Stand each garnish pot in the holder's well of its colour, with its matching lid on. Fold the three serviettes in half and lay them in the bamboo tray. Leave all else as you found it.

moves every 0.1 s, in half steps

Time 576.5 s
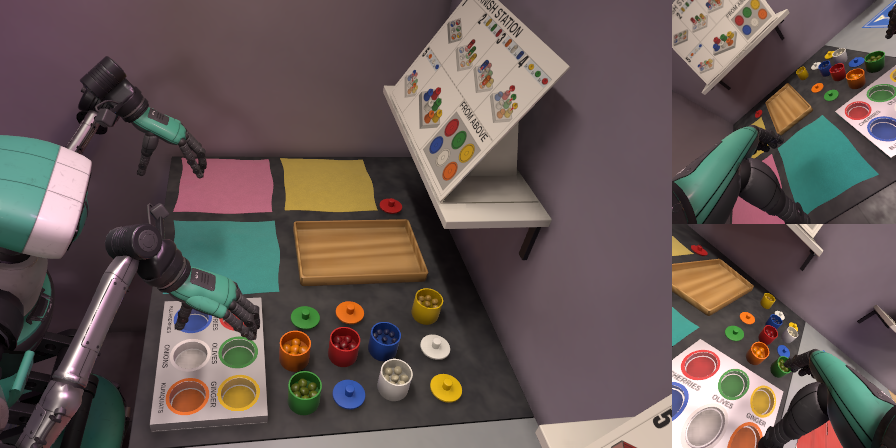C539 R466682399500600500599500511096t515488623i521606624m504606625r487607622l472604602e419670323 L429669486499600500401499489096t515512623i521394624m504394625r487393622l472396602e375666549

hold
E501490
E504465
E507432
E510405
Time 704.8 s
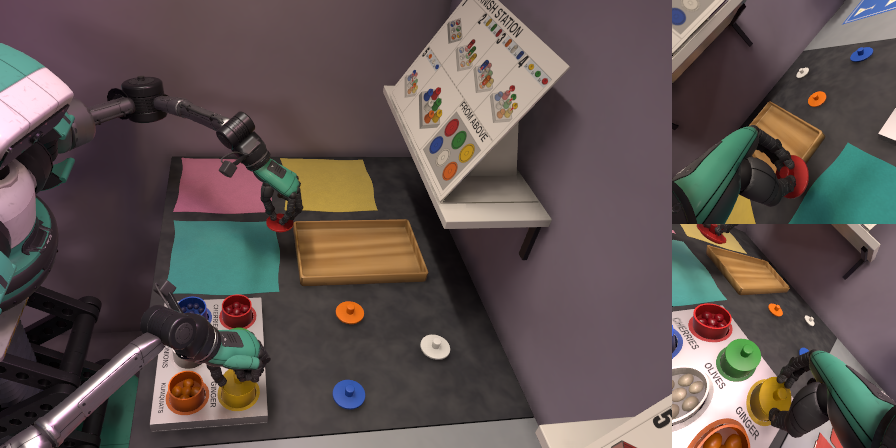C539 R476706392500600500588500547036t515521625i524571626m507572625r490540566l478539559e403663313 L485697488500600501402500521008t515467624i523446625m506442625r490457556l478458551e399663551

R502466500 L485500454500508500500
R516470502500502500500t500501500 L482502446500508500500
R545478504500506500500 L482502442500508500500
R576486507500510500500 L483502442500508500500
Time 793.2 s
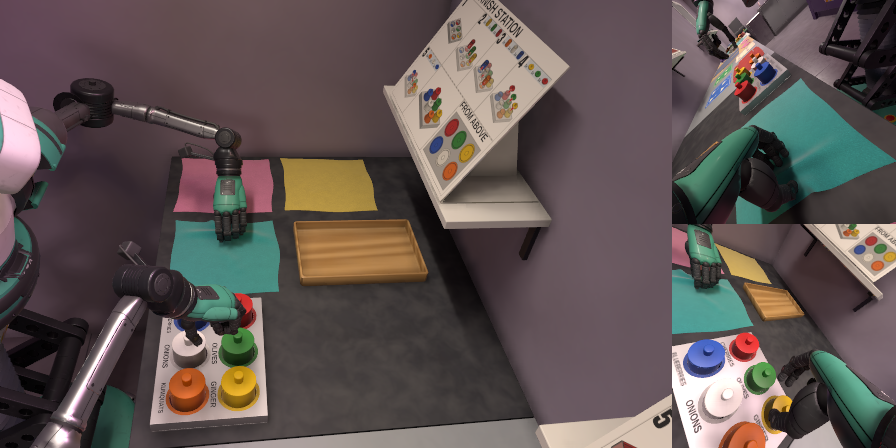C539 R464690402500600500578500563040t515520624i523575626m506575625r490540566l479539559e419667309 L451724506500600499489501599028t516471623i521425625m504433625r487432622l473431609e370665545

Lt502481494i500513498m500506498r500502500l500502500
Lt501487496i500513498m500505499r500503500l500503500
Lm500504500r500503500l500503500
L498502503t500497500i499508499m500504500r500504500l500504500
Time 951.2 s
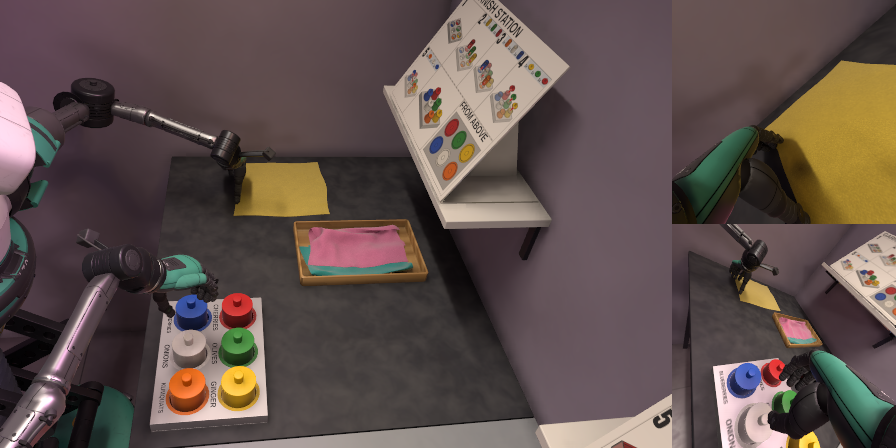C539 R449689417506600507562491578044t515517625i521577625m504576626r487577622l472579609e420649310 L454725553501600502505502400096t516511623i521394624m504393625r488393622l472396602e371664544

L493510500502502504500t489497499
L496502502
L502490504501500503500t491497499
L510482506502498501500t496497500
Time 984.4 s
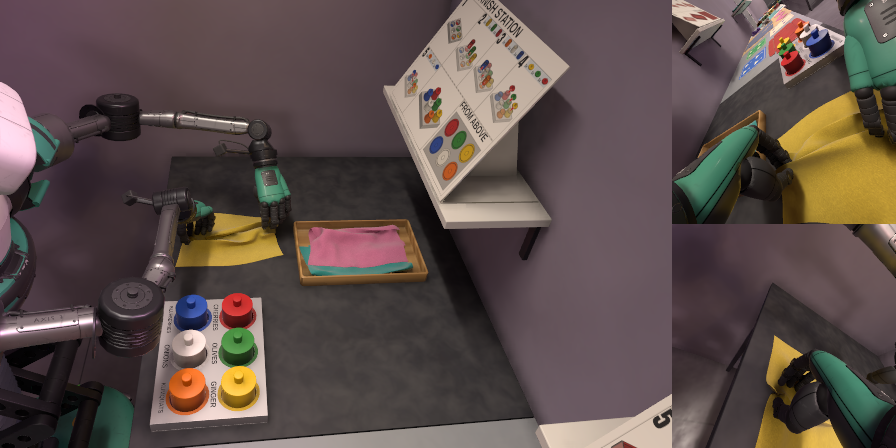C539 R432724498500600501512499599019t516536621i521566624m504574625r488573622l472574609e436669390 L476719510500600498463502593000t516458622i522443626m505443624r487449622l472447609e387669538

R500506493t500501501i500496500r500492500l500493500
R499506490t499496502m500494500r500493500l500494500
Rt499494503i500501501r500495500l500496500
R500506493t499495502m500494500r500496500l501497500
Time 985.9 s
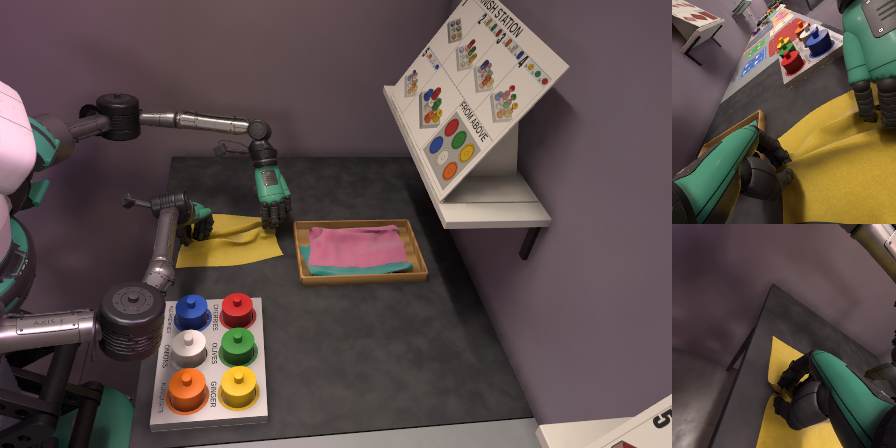C539 R432724496501600502512498599011t516538622i521560624m504567625r488560622l472562609e437669387 L476719510500600498463502593000t516458622i522443626m505443624r487449622l472447609e387669538

Rt501512495m500492498r500499500l500499500
Rt501508497i500495499
R499502497l500499500
Rt501507498i500494499m500497500r500498500l500498500
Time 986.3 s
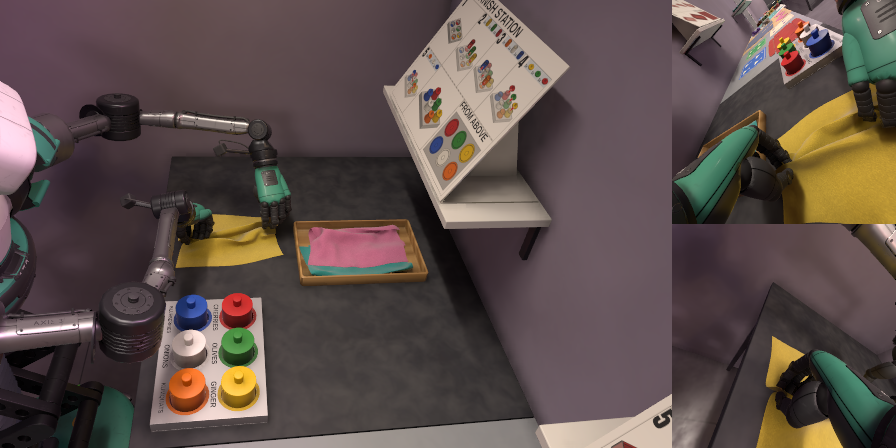C539 R432724496500600501513499599001t516543620i521558624m504560624r488559622l472560609e437669387 L476719510500600498463502593000t516458622i522443626m505443624r487449622l472447609e387669538

Rt501508497
Ri499493498m500496499r500498500l500498500
Rt501509497i499492498m500496499r500498500l500498500
Rt501510497
Rm501496499r500498500
Rt501511496i500491497m501495499r500498500l500499500
R500502500l500498500
R500500500i500490497r500498500
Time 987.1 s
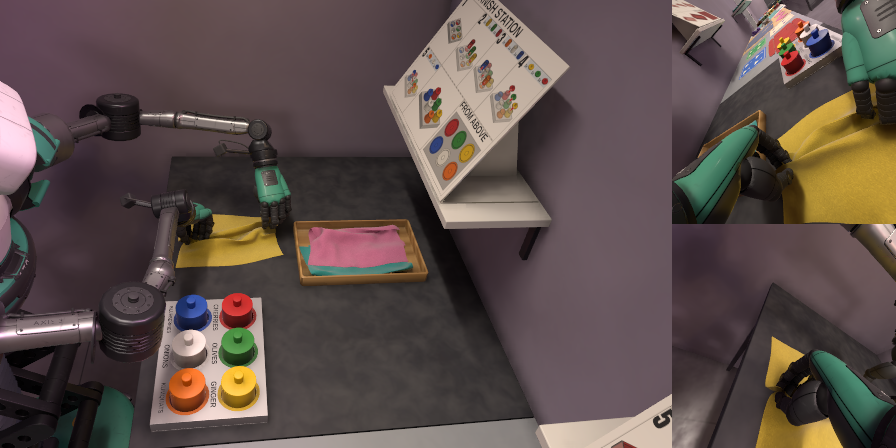C539 R432724496500600501513499599000t516543621i521558625m504559625r488555622l472557609e437669387 L476719510500600498463502593000t516458622i522443626m505443624r487449622l472447609e387669538

R497498501t501512495m500495498
R499494502
R498488503i499490496m500495498r500498499l500499500
R499484506t501513495
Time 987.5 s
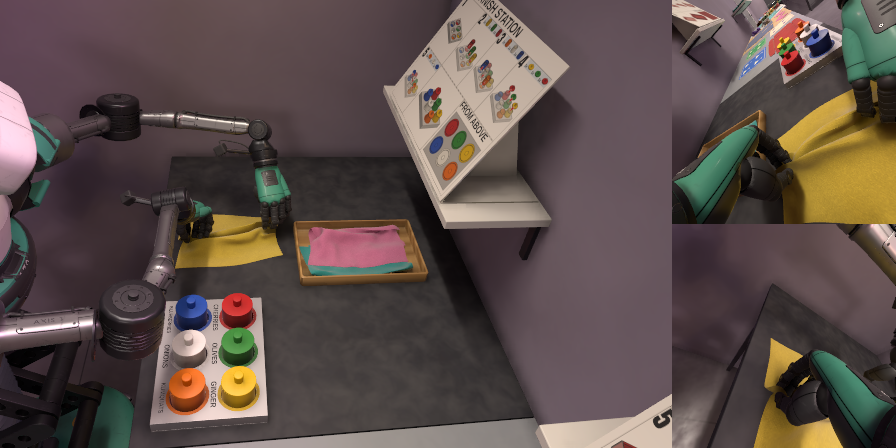C539 R432722497500600501513499599000t516543622i521558625m504557624r488554622l472556609e437668388 L476719510500600498463502593000t516458622i522443626m505443624r487449622l472447609e387669538

R499480506i499489496
R499480506
R499482506
hold
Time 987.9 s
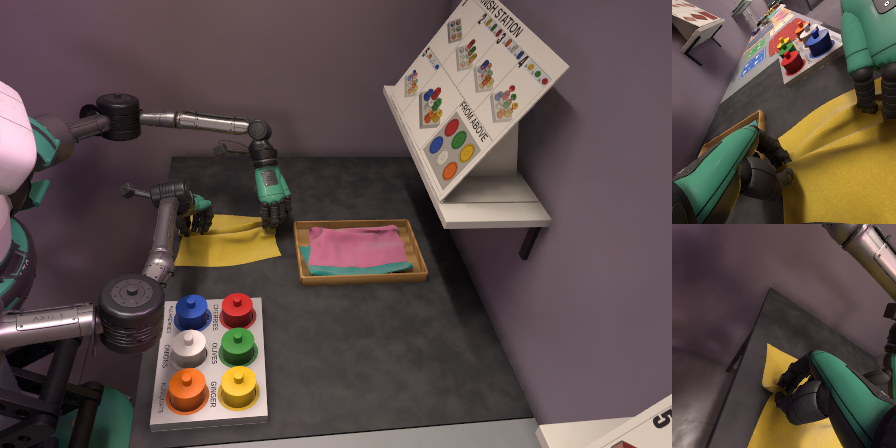C539 R432719498500600501513499599000t516543622i521558625m504557624r488554622l472555609e437667389 L476719510500600498463502593000t516458622i522443626m505443624r487449622l472447609e387669538

hold
R500500500
hold
hold
hold
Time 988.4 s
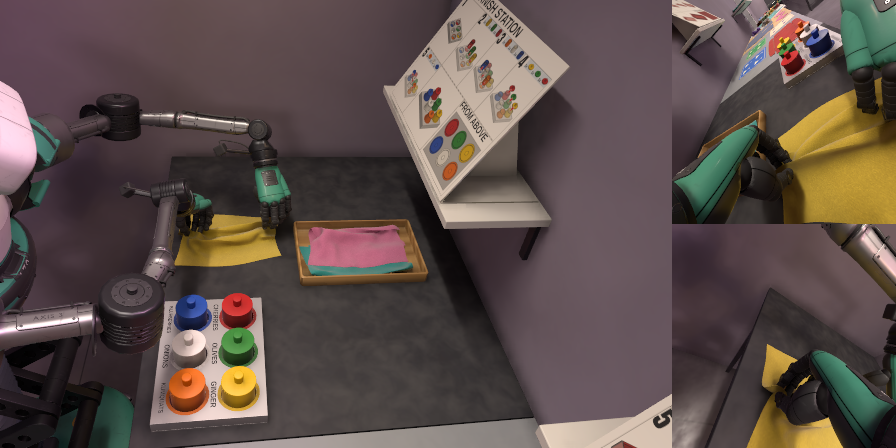C539 R432719498500600501513499599000t516543622i521558625m504557624r488554622l472555609e437666389 L476719510500600498463502593000t516458622i521443626m505443624r487449622l472447609e387669538

R500492500 L500492500
R499486502 L501486498
R499478502 L502476497
R499472502498500499500 L500472496502500501500
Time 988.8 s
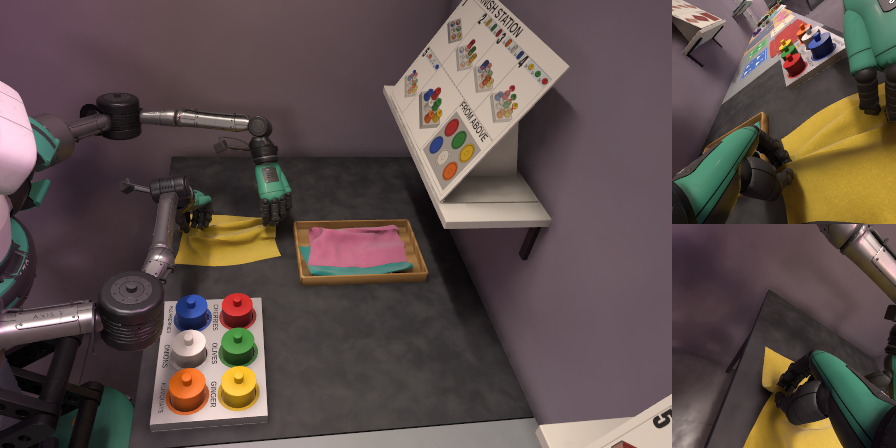C539 R432716498500600501513499599000t516543622i521558625m504557624r488554622l472555609e437665390 L476716510500600498463502593000t516458622i522443626m505443624r487449622l472447609e387668538

R501468503 L501468494
R500468504 L503468495502500501500
R501468503 L503468495
R502468501 L503466495
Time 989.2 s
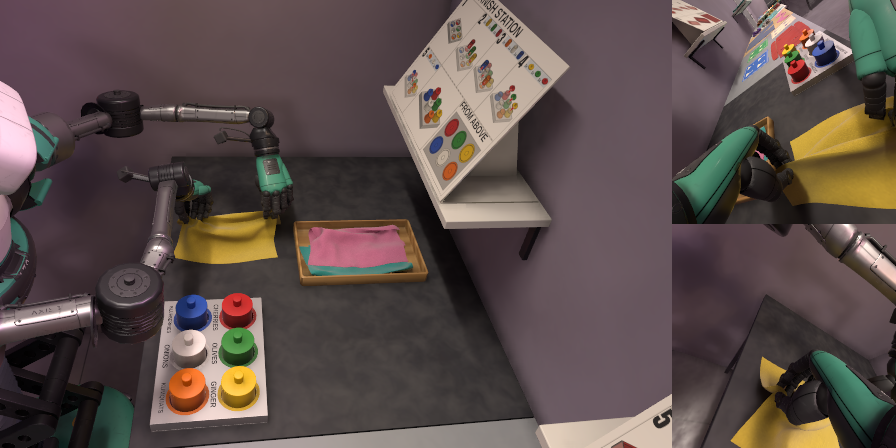C539 R432709499501600500513500599000t516543622i521558625m504557624r488554622l472555609e437662391 L477709509500600500463500593000t516458622i522443626m505443624r487449622l472447609e388666538

R502466501 L504466493
R500466500499502502500e501474503 L506464494
R503464499e501462503 L506462494500498500500
R503462499500504500500e500464500 L504460493500496500500
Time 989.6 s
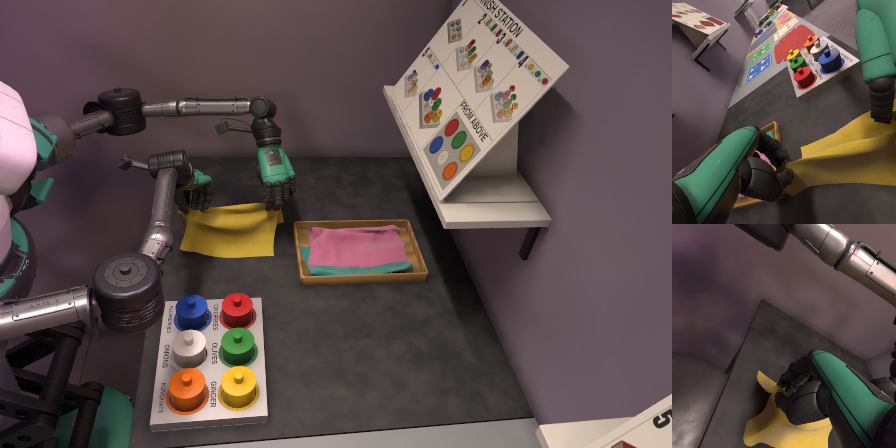C539 R433702499500600500514500599000t516543622i521558625m504557624r488554622l472555609e437657391 L478702508500600500463500593000t516458622i522443626m505443624r487449622l472447609e389665537

R503460499500506500500 L504460493500496500500
R503460499500506500500 L505460491500496500500
R504462500500506500500e497468501 L508464491500494500500
R507468500500508500500e496458502 L508468491500492500500
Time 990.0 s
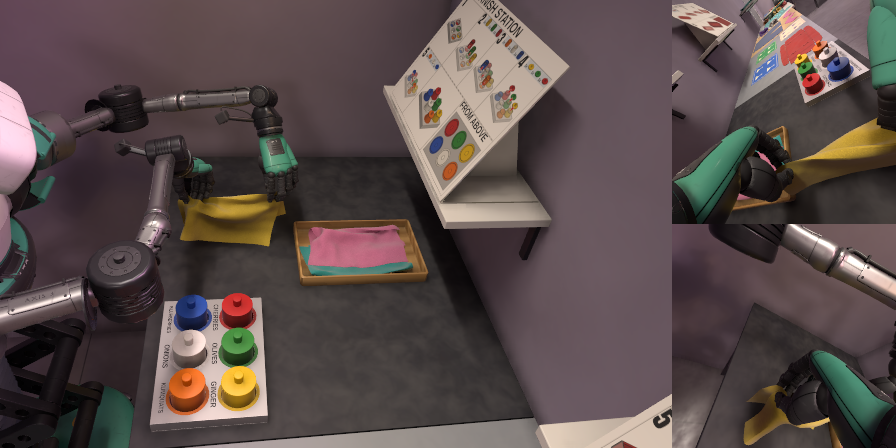C539 R433694499500600500518500598000t516543622i521558625m504557624r488554622l472555609e437651391 L479694506500600500459500591000t516458622i522443626m505443624r487449622l472447609e391662537

R508474498500510500500e498466496 L511474490500492500500
R512478496500510500500e499482497 L516478486498492499500
R521480489500512500500e502486489 L523482481497490498500
R530484481503514499500 L531484477495488497500
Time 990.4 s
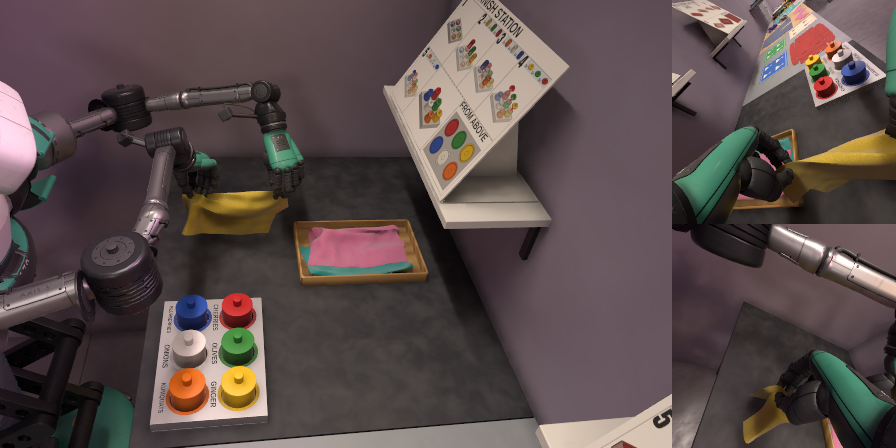C539 R437689498500600500527500596000t516543622i521558625m504557624r488554622l472555609e436645390 L483690503500600498453502588000t516458622i522443626m505443624r487449622l472447609e393661535

R539486475504518498500 L540484473494486494500
R547488470506520499500 L548486468493484493500
R555490463506522499500 L554490465491482492500
R557494460504522498500 L554494465490482494500e528498482
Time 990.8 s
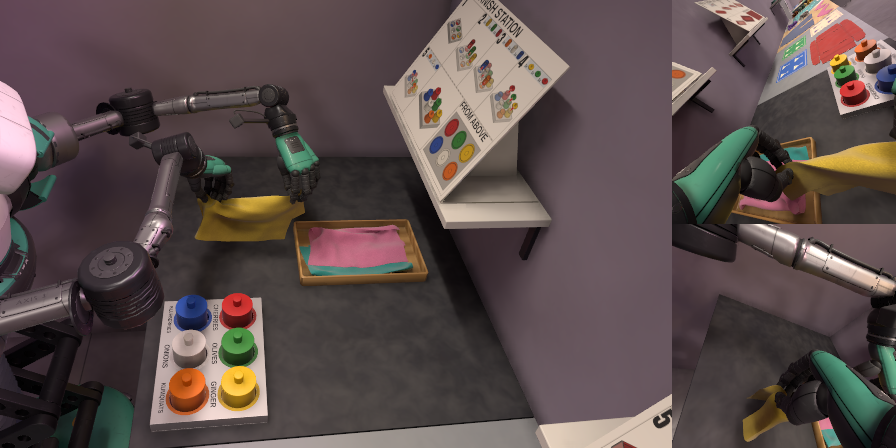C539 R447687491502600504541496591000t516543622i521558625m504557624r488554622l472555609e439644383 L494687496505600492443509582000t516458622i522443626m505443624r487449622l472447609e399661532

R548496468504518498500 L546496472493486493500e521496485
R533498476504512498500 L534496479494490494500
R516498489501506498500 L516498489496494495500
L505500496
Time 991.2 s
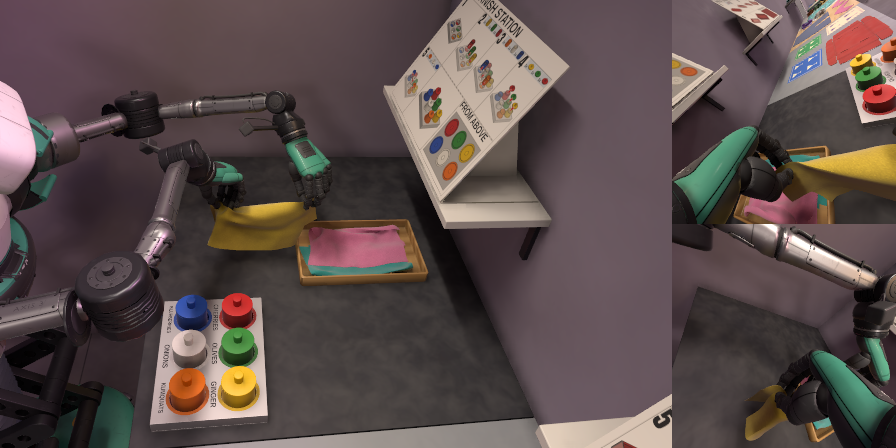C539 R453687487503600506547493588000t516543622i521558625m504557624r488554622l472555609e440643377 L500687492508599489438514578000t516458622i522443626m505443624r487449622l472447609e402661529

R500498500
hold
hold
hold
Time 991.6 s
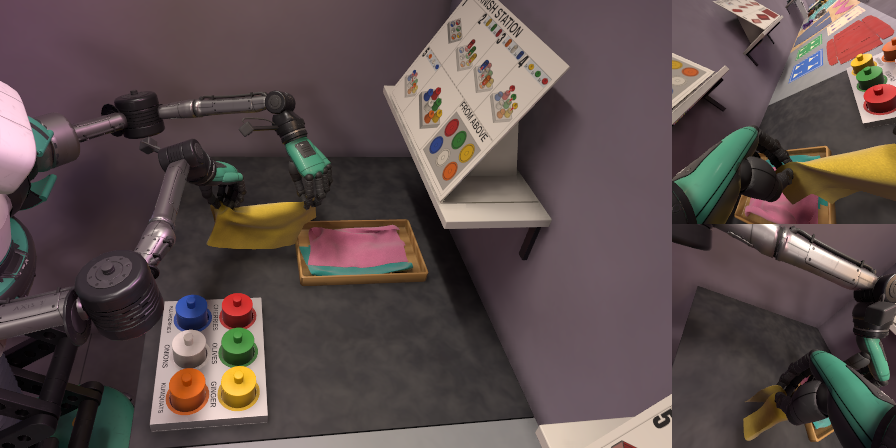C539 R453687487503600505547494588000t516543622i521558625m504557624r488554622l472555609e440643377 L500687492509599489438514577000t516458622i522443626m505443624r487449622l472447609e402661529

hold
hold
hold
hold
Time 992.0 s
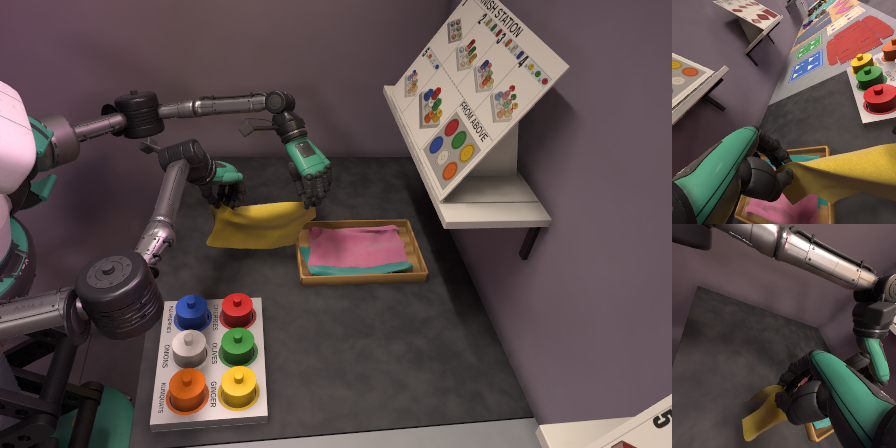C539 R453687487503600505547494588000t516543622i521558625m504557624r488554622l472555609e440643377 L500687492509599489438514577000t516458622i522443626m505443624r487449622l472447609e402661529

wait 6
B502502500
B508510500
B516520500
B524528499
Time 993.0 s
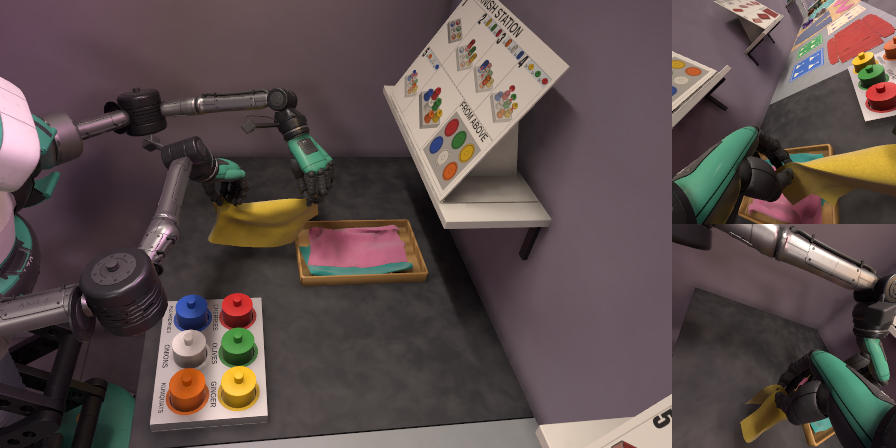C539 R455686490504600506547493588000t516543622i521558625m504557624r488554622l472555609e443643382 L502686495509599490438514578000t516458622i522443626m505443624r487449622l472447609e405661534

B528533499
B529534499
B527531500
B522525500
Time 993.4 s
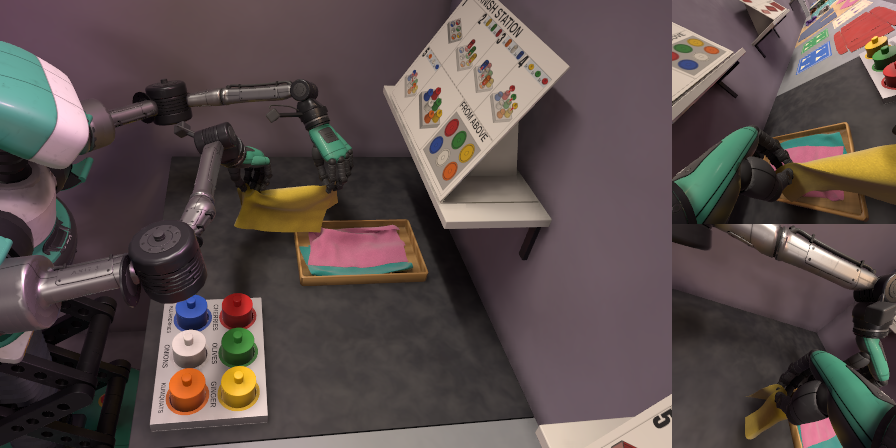C539 R466687506503600505547494588000t516543622i521558625m504557624r488554622l472555609e452643396 L513687511509599489438514578000t516458622i522443626m505443624r487449622l472447609e415661548

B514517500
B507508500
B507502500
B512500499
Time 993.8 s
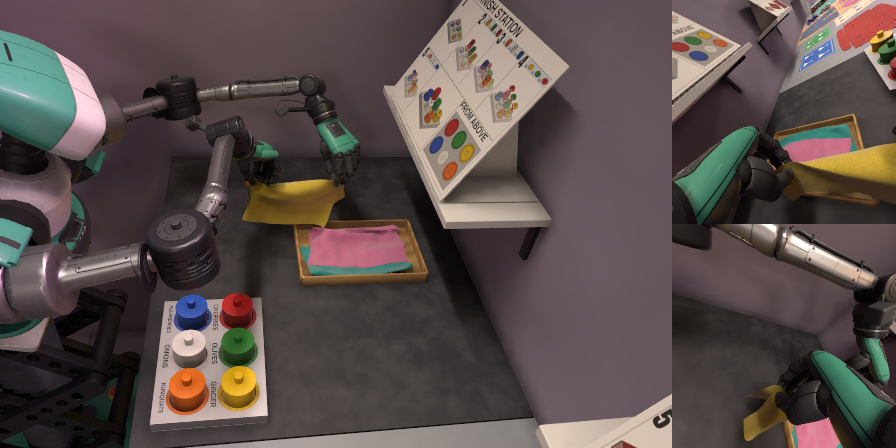C539 R470687511503600505547494588000t516543622i521558625m504557624r488554622l472555609e456643401 L516687516509599489439514578000t516458622i522443626m505443624r487449622l472447609e419661553

B520499499
L507508504 B527500500
B531500500
B531500500
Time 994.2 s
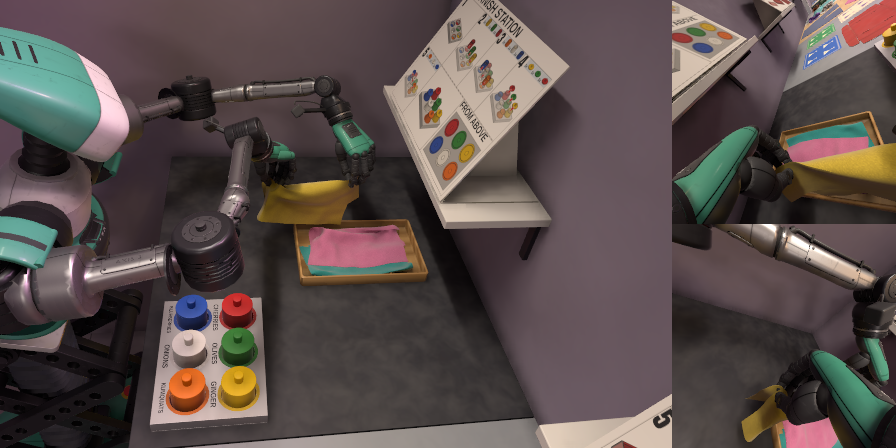C539 R481687512503600505548494588000t516543622i521558625m504557624r488554622l472555609e466643402 L527687517509599489439514578000t516458622i522443626m505443624r487449622l472447609e429661554

B528500500
B523500500
B517500500
B509500500
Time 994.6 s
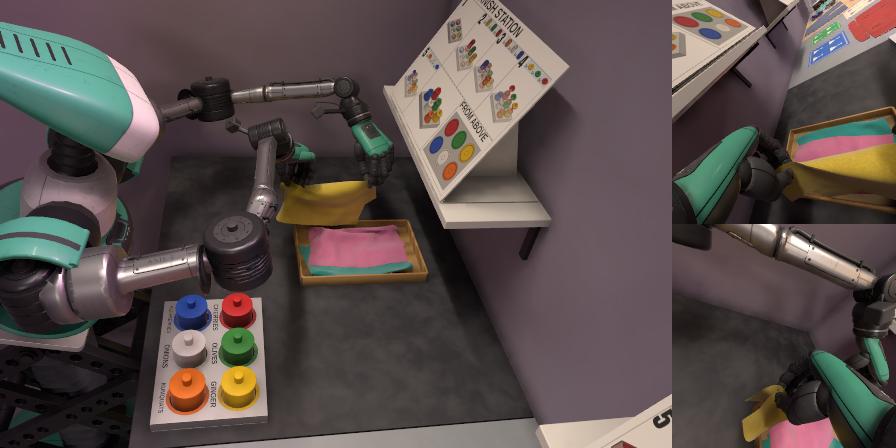C539 R490687513503600505547494588000t516543622i521558625m504557624r488554622l472555609e476643403 L537687518509599489439514578000t516458622i522443626m505443624r487449622l472447609e439661555

hold
hold
hold
hold
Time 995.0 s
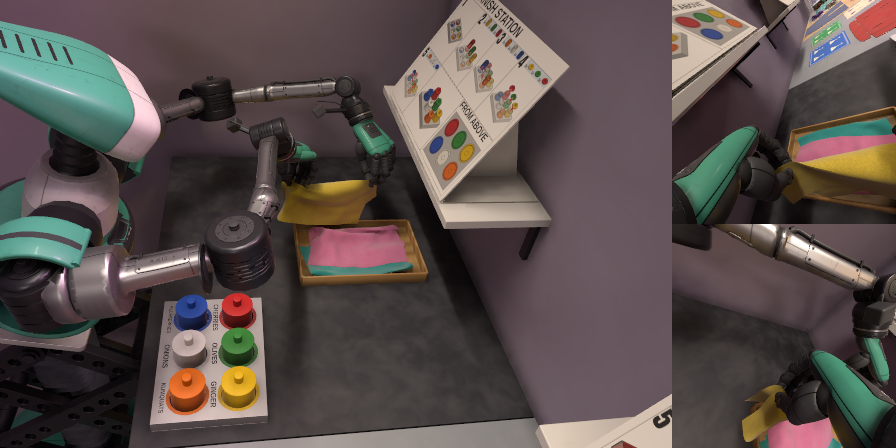C539 R490687513503600506547494588000t516543622i521558625m504557624r488554622l472555609e477643403 L537687518509599489439514578000t516458622i522443626m505443624r487449622l472447609e440661555

hold
hold
hold
hold
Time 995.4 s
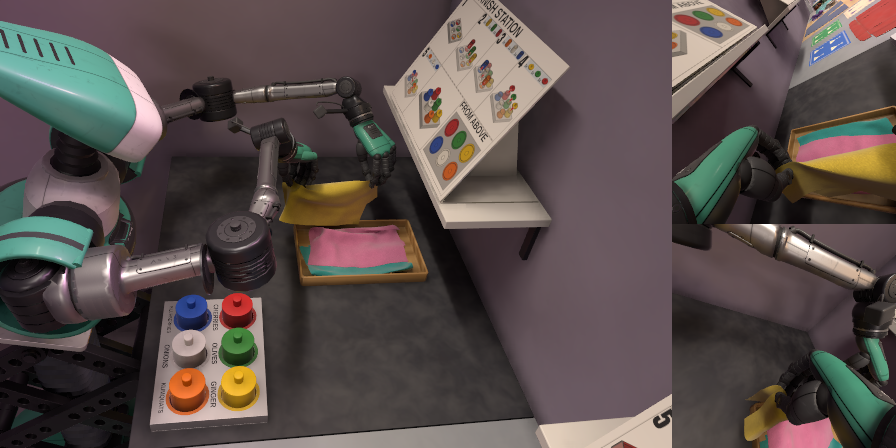C539 R491687513503600505548494588000t516543622i521558625m504557624r488554622l472555609e477643403 L537687518509599489439514578000t516458622i522443626m505443624r487449622l472447609e440661555

hold
hold
hold
hold
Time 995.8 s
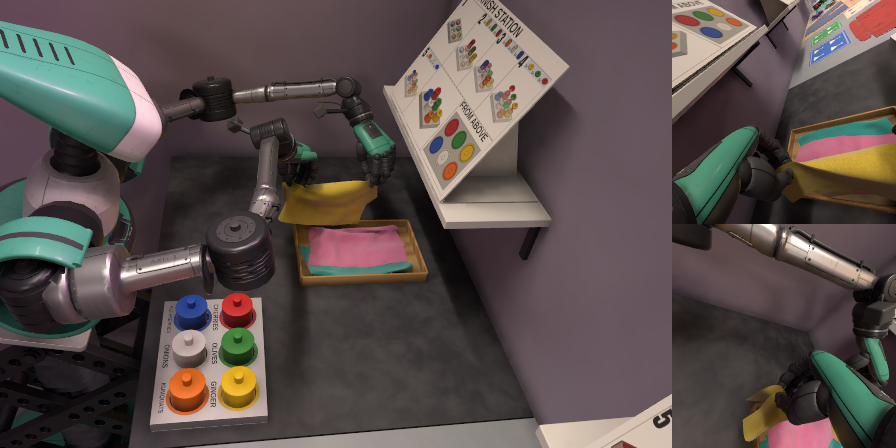C539 R491687513503600505548494588000t516543622i521558625m504557624r488554622l472555609e477643403 L537687518509599489439514578000t516458622i522443626m505443624r487449622l472447609e440661555

hold
hold
hold
hold
R506496506507500497500 L502498504495500497500
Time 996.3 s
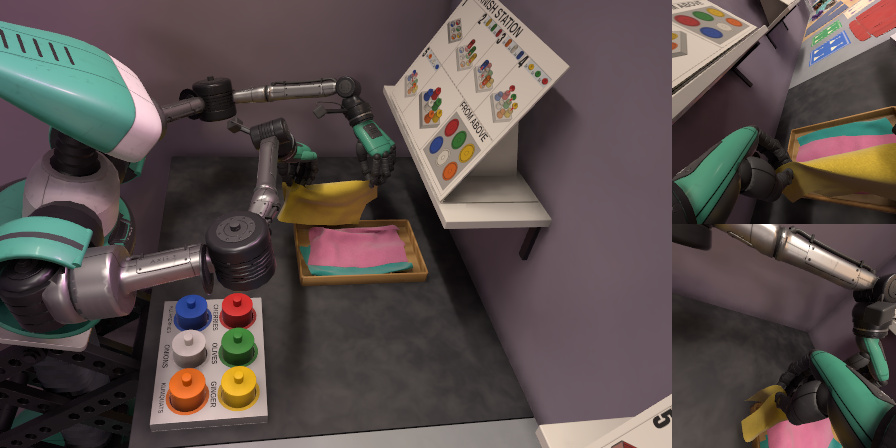C539 R491687513503600505548494588000t516543622i521558625m504557624r488554622l472555609e477643403 L537687518509599489439514578000t516458622i522443626m505443624r487449622l472447609e440661555

R514490511510500495500 L505498510491498492500
R521490515517500492500 L508498517485496486500
R525490520520500491500 L513498517482496484500
R526494518520500491500 L516498519482498484500
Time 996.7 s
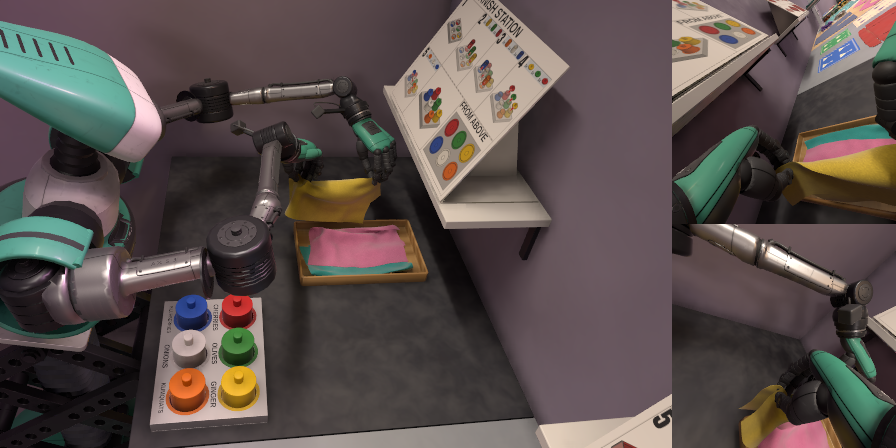C539 R495685516509598516547482587000t516543622i521558625m504557624r488554622l472555609e477644402 L539687520517596480439526574000t516458622i522443626m505443624r487449622l472447609e437664557

R530496516517500492500 L517498518482498484500
R530502511514500492500 L518500516483498485500
R530506511511500493500 L520502517485496486500
R530510509510500495500 L523504516485496486500
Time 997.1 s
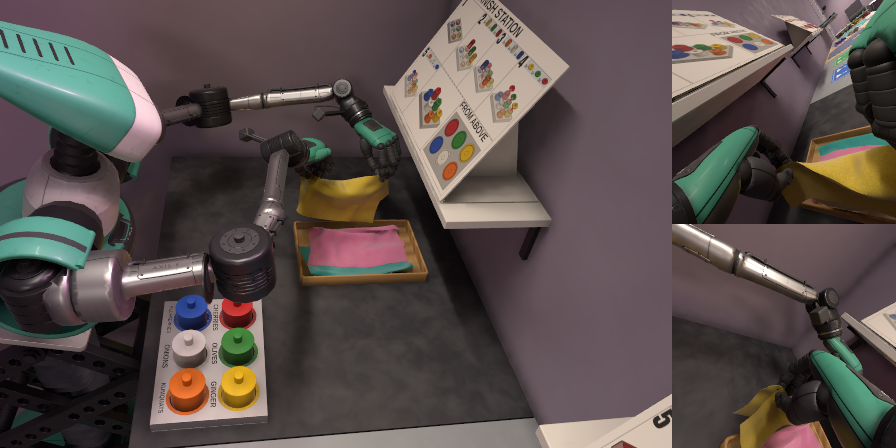C539 R502685519514596526545471584000t516543622i521558625m504557624r488554622l472555609e478647401 L544686523527591468441542569000t516458622i522443626m505443624r487449622l472447609e437668557

R526514507509500496500 L525506513485498486500
R518518504507500497500 L528510512485498486500
R511518502 L530514511487498487500
R504520498 L524518510491498492500
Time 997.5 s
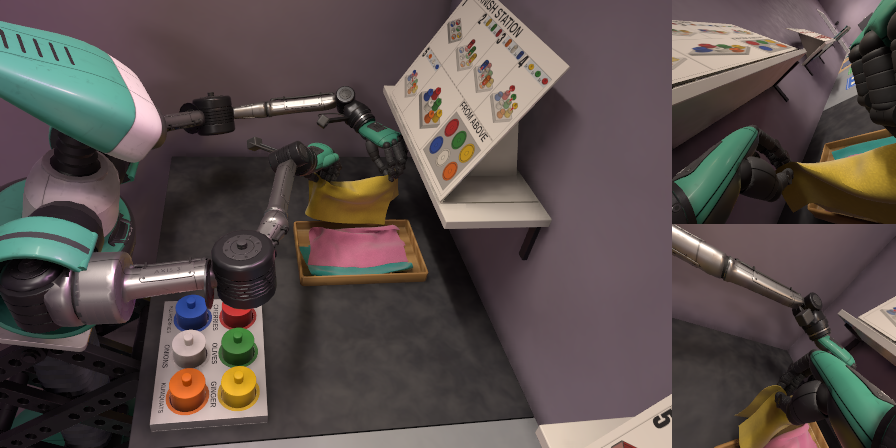C539 R506688521516594530544466583000t516543622i521558625m504557624r488554622l472555609e478651401 L550688526536584459444554563000t516458622i522443626m505443624r487449622l472447609e440672553

R501522494497500501500 L516518505494498494500
R502522489 L508520498501500498500
R503520488497500501500 L503520490503500502500
R501520487497500501500 L504520486506500506500
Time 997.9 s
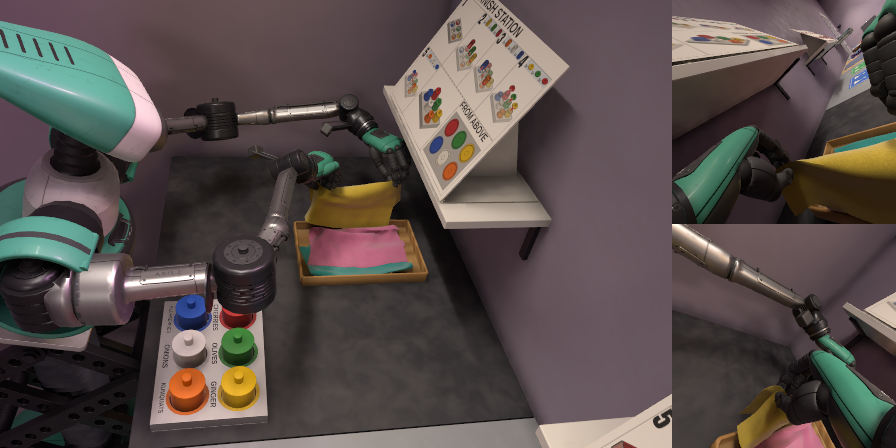C539 R507693519516595529545467583000t516543622i521558625m504557624r488554622l472555609e479653400 L553692526537583458445556562000t516458622i522443626m505443624r487449622l472447609e442673551

R501520487496500502500 L503522483508500507500
R500520484 L503520480509500505500
R501518482497500501500 L503518480507500504500
R503516480497500501500 L502516478504500505500
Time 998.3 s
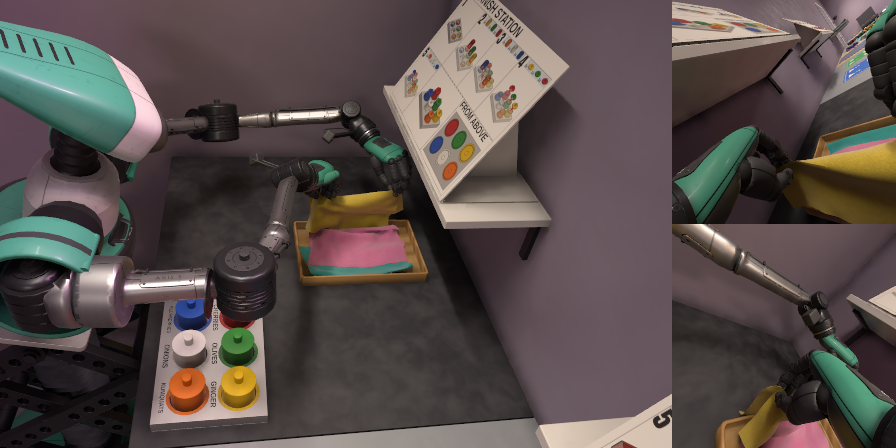C539 R507697516515595527545470584000t516543622i521558625m504557624r488554622l472555609e479654398 L553697522534586463443550565000t516458622i522443626m505443624r487449622l472447609e443674550

R504516479496500502500 L503516476504500505500
R503516476 L504518474504500505500e504496498
R502514473 L505516473505500503500
R502514473497500501500 L503514472505500503500
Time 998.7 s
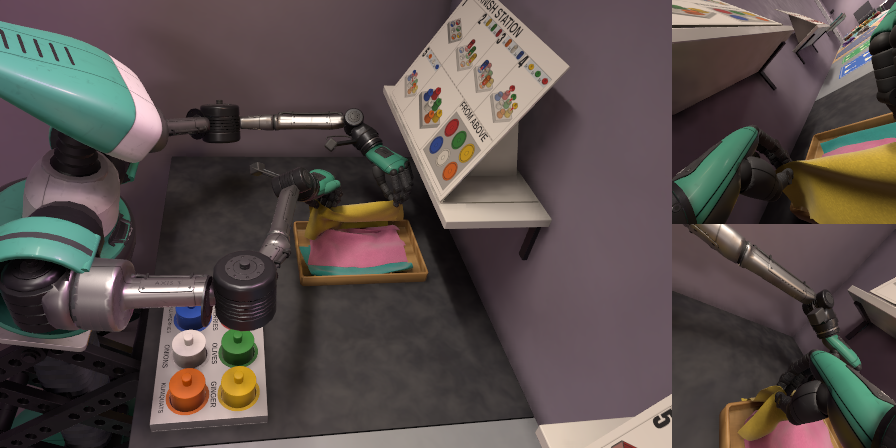C539 R507701511514596525545471585000t516543622i521558625m504557624r488554622l472555609e479655394 L554701517531589465441546566000t516458622i522443626m505443624r487449622l472447609e444674549

R503514472 L504512467504500505500
R503514469496500502500 L505514465504498505500
R504512467 L505512465505500503500
R502508473 L503510472505500503500
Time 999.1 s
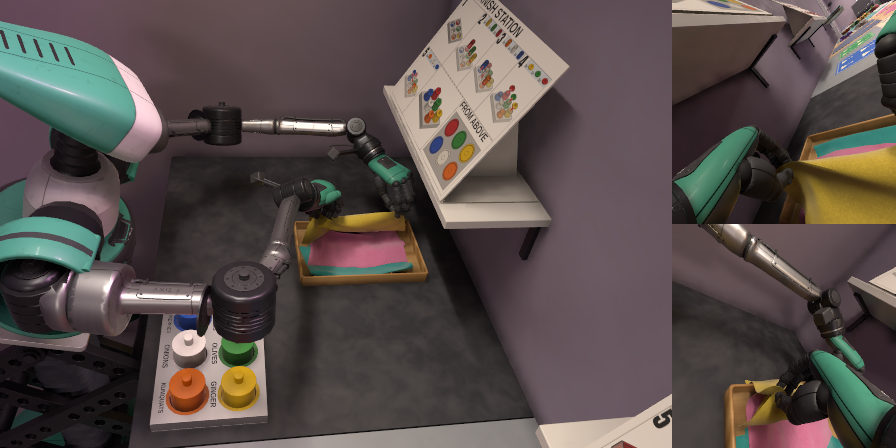C539 R508704504513596523546474585000t516543622i521558625m504557624r488554622l472555609e480656389 L555704510528591468440542568000t516458622i522443626m505443624r487449622l472447609e445674548

R503506480 L503506480
L502502489
hold
hold
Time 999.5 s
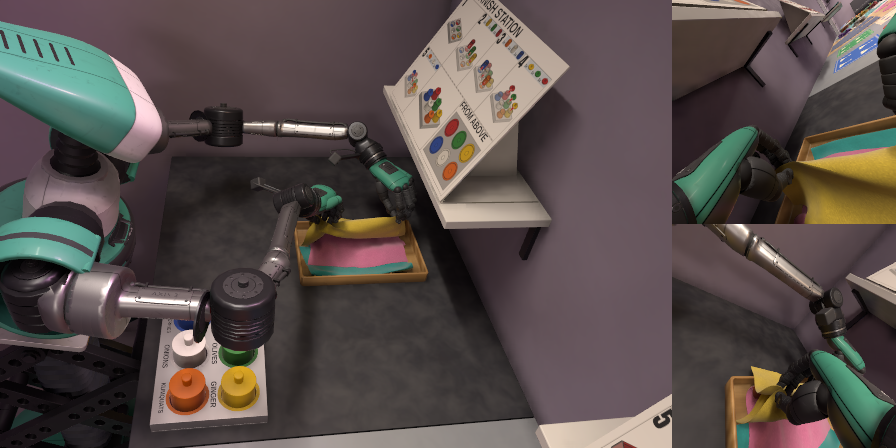C539 R508705502513597523546474585000t516543622i521558625m504557624r488554622l472555609e480656386 L555705507527591470439541568000t516458622i522443626m505443624r487449622l472447609e446674547

hold
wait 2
R501502494 L499502497502500501500
R501504487497500501500 L500504493
R501508482 L500506488503500502500
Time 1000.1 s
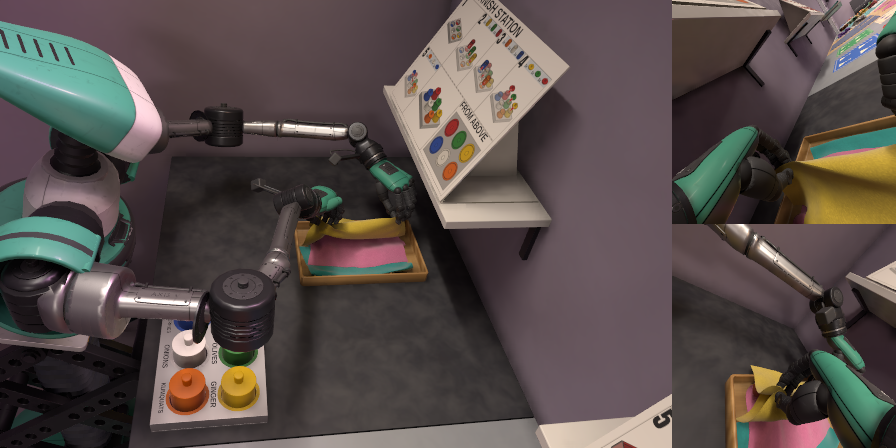C539 R509705501512597522546475585000t516543622i521558625m504557624r488554622l472555609e480656385 L555705507527592470439540568000t516458622i522443626m505443624r487449622l472447609e446674547

R502508478497500501500 L501510487502500504500
R503512476498500503500 L501510487502500504500
R503510476496500502500 L501510487503500502500
R502512478 L501510487505500503500
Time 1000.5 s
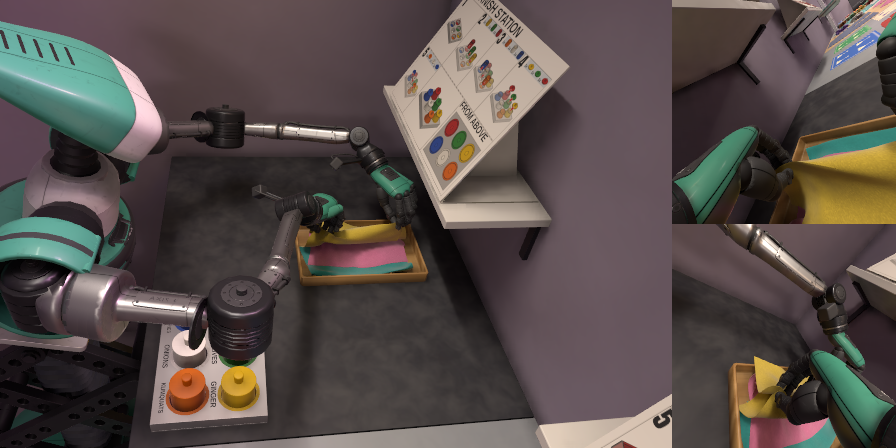C539 R509708496511597520546477586000t516543622i521558625m504557624r488554622l472555609e479656382 L555708504525593472438537569000t516458622i522443626m505443624r487449622l472447609e447674545

R502510478497500501500 L499510486504500505500
R503512476 L499510486504500505500
R503510476496500502500 L501510487505500503500
R503512476 L501510487505500503500
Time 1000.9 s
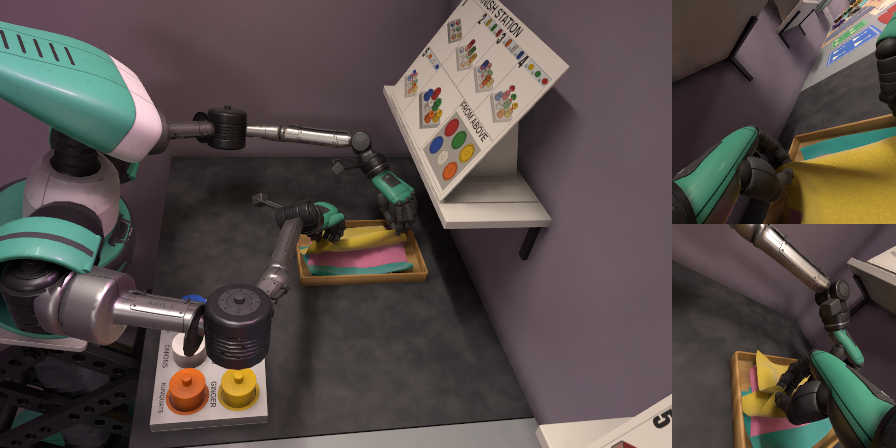C539 R510710491510598519546479586000t516543622i521558625m504557624r488554622l472555609e479657378 L555710501522594475437533571000t516458622i522443626m505443624r487449622l472447609e449674544

R502510478 L500510488503500502500
R502512478499500502500 L500512488504500505500
R502512478497500501500 L501512487504500505500
R503512476 L501510487505500503500
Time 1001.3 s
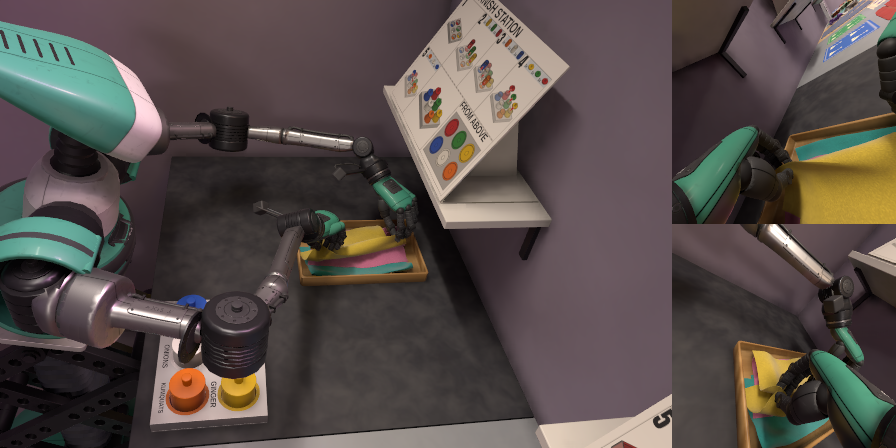C539 R510713486509598517546480586000t516543622i521558625m504557624r488554622l472555609e478657375 L555713499519596478436529572000t516458622i522443626m505443624r487449622l472447609e450674542

R502512478497500501500 L498512487505500503500
R502512478 L498512487504500505500
R502512478499500502500 L498510487504500505500
R501510482499500502500 L499508490505500503500
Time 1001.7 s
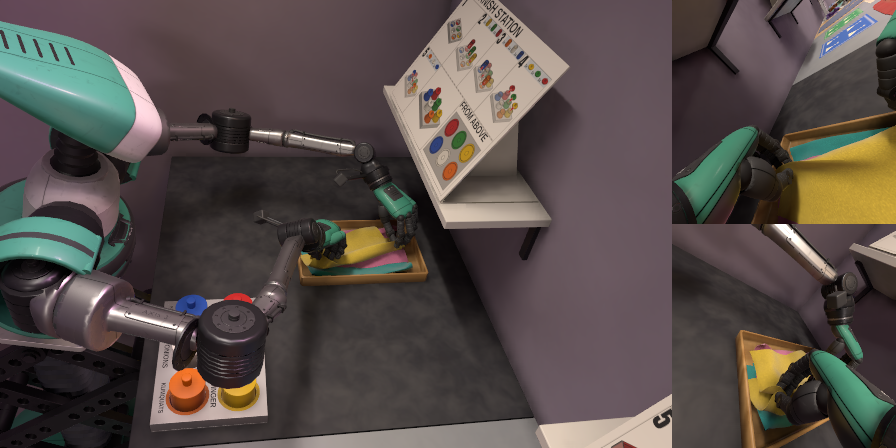C539 R511715482509598516546482587000t516543622i521558625m504557624r488554622l472555609e477658371 L555715497516597481436525572000t516458622i522443626m505443624r487449622l472447609e451674541

R500506488 L500506493503500502500
R499502495
hold
hold
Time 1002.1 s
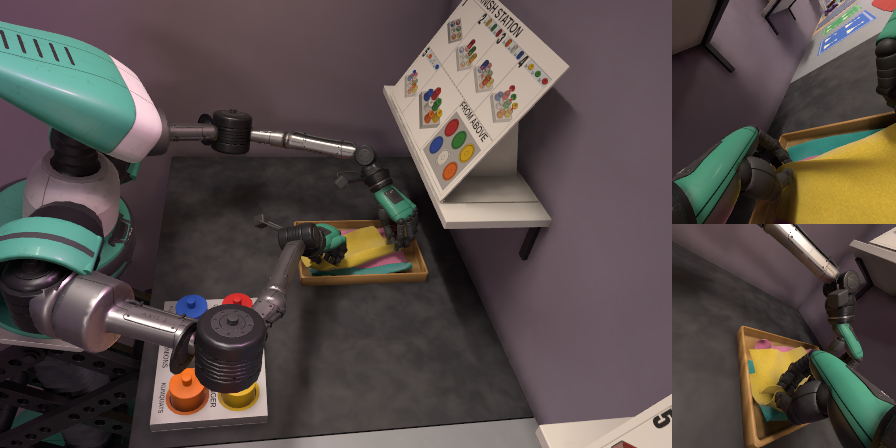C539 R511716480508598516546482587000t516543622i521558625m504557624r488554622l472555609e477658370 L555716496515597483435523573000t516458622i522443626m505443624r487449622l472447609e452674540

R500494504 L500492504498500499500
R498486511501500498500 L499486509496500495500
R499478518 L499480513492500493500e488496516
R497474524504502498500 L498476515489500491500
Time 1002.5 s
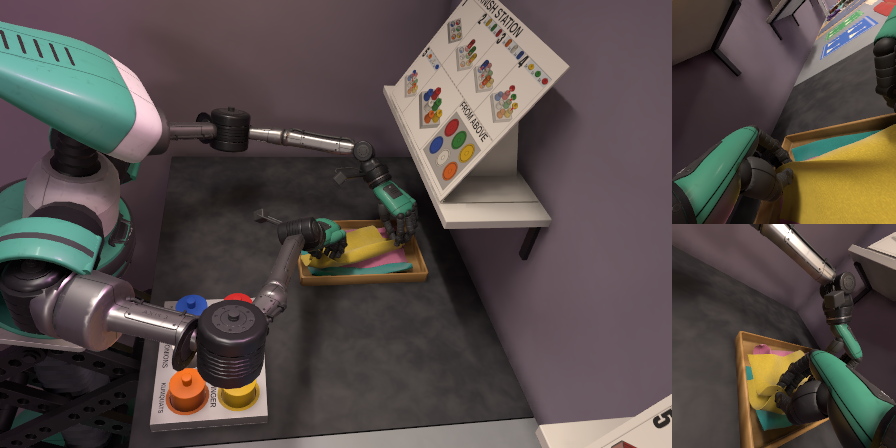C539 R511713483509598516546481587000t516543622i521558625m504557624r488554622l472555609e478657371 L555713497519596479436528572000t516458622i522443626m505443624r487449622l472447609e451673542

R497472524504502498500 L499472518489500491500
R497472524504500498500 L497474517489500491500
R499472525507500497500 L499474518492500490500
R496472526 L497474520492500490500
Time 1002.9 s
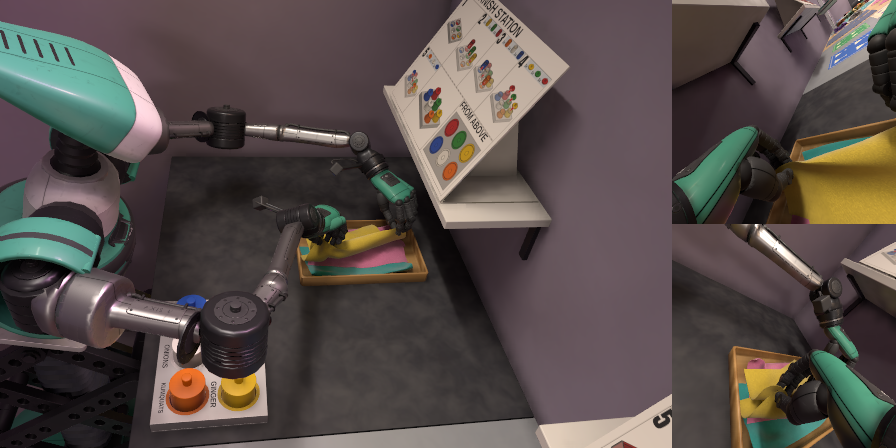C539 R510708488511597520546477586000t516543622i521558625m504557624r488554622l472555609e478656374 L555708501525593473439537570000t516458622i522443626m505443624r487449622l472447609e448674545

R496470526504500498500 L499472518489500491500
R496468526504500498500 L497470520489500491500
R497466524507500497500 L496468521489500491500
R496462526507500497500 L496466521489500491500
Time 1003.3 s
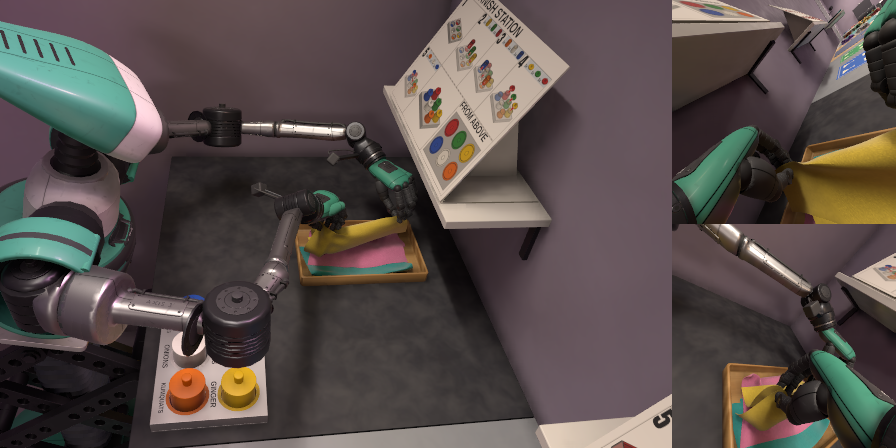C539 R510701493513596523546473585000t516543622i521558625m504557624r488554622l472555609e479654378 L555701505531589465441547566000t516458622i522443626m505443624r487449622l472447609e445675548

R496458526505500496500 L496466521489500491500
R496458526504500498500 L496466521491500492500
R496460526505500499500 L496468521491500492500
R496464526505500499500 L498470522492500493500
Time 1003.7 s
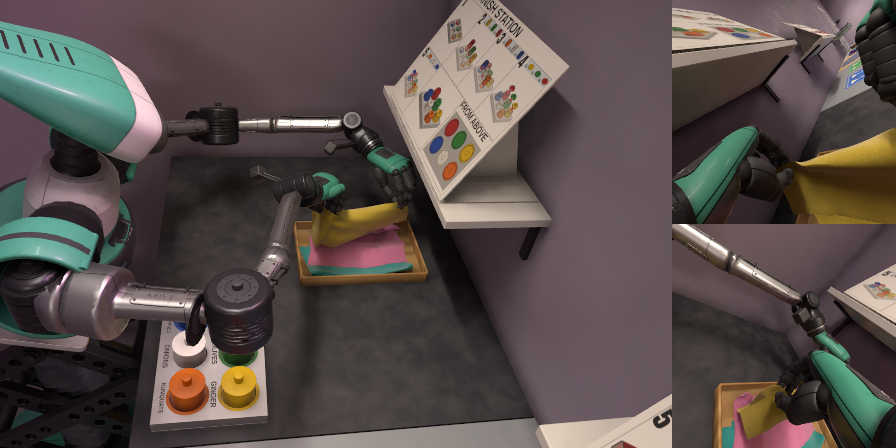C539 R509693499514595527546470584000t516543622i521558625m504557624r488554622l472555609e479652381 L555694509536584459444554562000t516458622i522443626m505443624r487449622l472447609e443675549

R495470527504500498500 L497478524494500494500
R497474528504500498500 L496482526496500495500
R496484530504500498500 L497492528
R495492535 L497496531
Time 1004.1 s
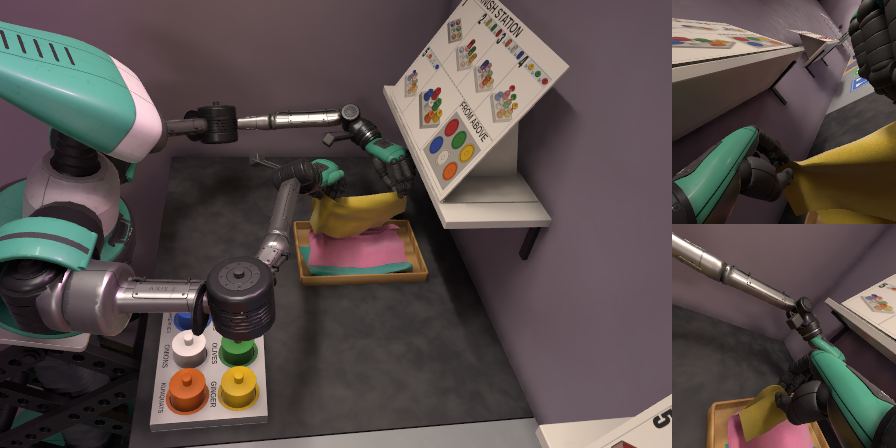C539 R509688505515595529545467583000t516543622i521558625m504557624r488554622l472555609e479650386 L554691515539582458445557561000t516458622i522443626m505443624r487449622l472447609e442675550

R494498541 L497500536e501490503
R495500546501500498500 L496500542
R495500551 L496500545
R494502552 L495500544
